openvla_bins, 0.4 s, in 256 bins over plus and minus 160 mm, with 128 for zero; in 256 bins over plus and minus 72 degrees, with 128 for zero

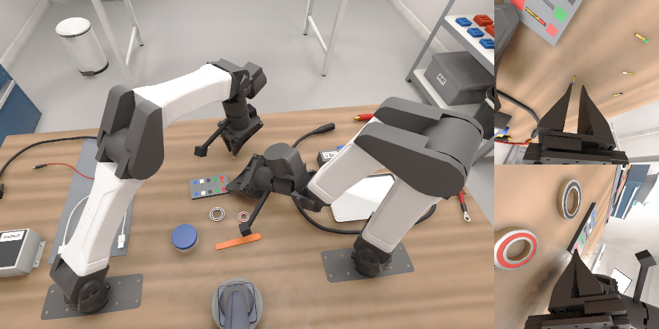R -47 61 716, -74 -12 66, -57 -42 -71, 0. L -41 -39 776, 13 48 86, -64 -63 45, 17. Camera 1455, 0 -58 -81

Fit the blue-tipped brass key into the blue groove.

128 128 128 128 128 128 0 132 136 133 128 126 125 59
